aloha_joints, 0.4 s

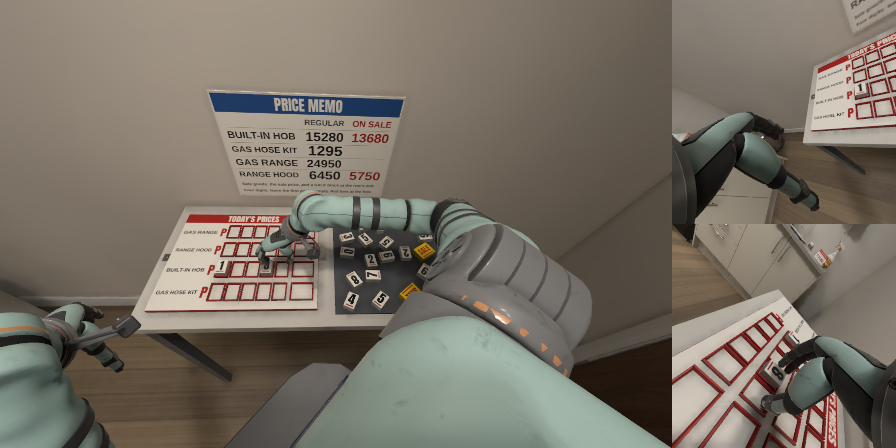R joints 18 57 -31 114 75 -62 11, 414 -230 67, 0 0 -100, 70 72 0, 43, tips 13 12 104, 18 67 105, 3 67 105. L joints 26 -8 -21 131 57 -165 91, 397 82 218, 0 0 -100, -100 0 0, 81, tips 13 10 103, 18 -89 104, 3 -90 105. Torso joints 305. Base. Head -47 47. Camera 81 -59 631, 42 -50 -76, -73 -69 5
[0.452, -0.131, -0.358, 2.278, 0.993, -2.872, 1.593, 1.00, 0.013, 0.010, 0.103, 0.018, -0.089, 0.104, 0.003, -0.090, 0.105, 0.318, 1.003, -0.547, 1.981, 1.315, -1.081, 0.199, 0.53, 0.013, 0.012, 0.104, 0.018, 0.067, 0.105, 0.003, 0.067, 0.105, 0.305, 0.000, 0.000, 0.000, -0.816, 0.813]

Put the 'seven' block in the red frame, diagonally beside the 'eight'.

[0.453, -0.124, -0.359, 2.277, 0.995, -2.866, 1.594, 1.00, 0.013, 0.010, 0.103, 0.018, -0.089, 0.104, 0.003, -0.090, 0.105, -0.079, 1.259, -0.327, 2.153, 1.402, -0.855, 0.009, 0.59, 0.013, 0.009, 0.104, 0.018, 0.070, 0.105, 0.004, 0.069, 0.105, 0.305, 0.000, 0.000, 0.000, -0.816, 0.813]
